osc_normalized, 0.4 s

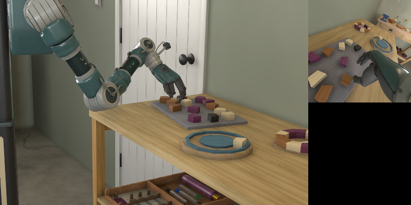R 566 -11 83, 30 9 -95, 40 -92 4, 42, tips 15 19 124, 24 75 125, 6 75 125, -10 40 66, -22 39 60. Base. Camera -103 -1838 565, 29 92 -25, 95 -30 2

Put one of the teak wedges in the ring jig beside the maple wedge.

[-0.010, 0.167, -0.070, 0.067, -0.042, -0.033, 0.14, 0.000, 0.000, 0.000, 0.000, 0.000, 0.000, 0.000, 0.000, 0.000, 0.000, 0.000, 0.000, 0.000, 0.000, 0.000, 0.000, 0.000, 0.000]
